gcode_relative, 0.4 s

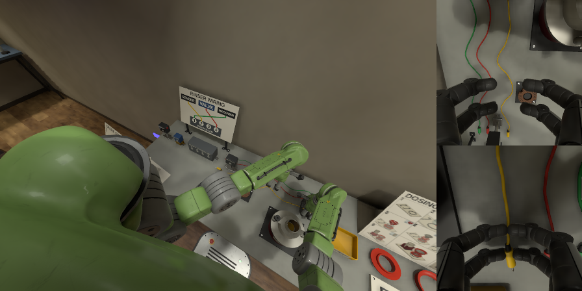R 507 -278 12, 0 0 -100, 100 0 0, 0, tips 19 -8 131, 18 5 131, -18 11 129, -18 -12 129. L 496 -58 177, 1 0 -100, -100 0 -1, 31, tips 18 24 130, 18 -24 130, -18 -23 130, -18 23 131. Base. Camera 99 35 872, 52 30 -80, 50 -87 0

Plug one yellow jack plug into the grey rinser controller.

T1 G91 G1 X-2.4 Y-41.0 Z50.6 A0.0 B-0.1 C0.0 S0.5
T1 M100 (thumb) 0.0 1.2 -0.4
T1 M100 (index) 0.0 -1.1 -0.9
T1 M100 (ring) 0.0 1.4 -0.3
T2 G91 G1 X-0.4 Y0.3 Z0.0 A0.3 B0.7 C0.0 S31.3
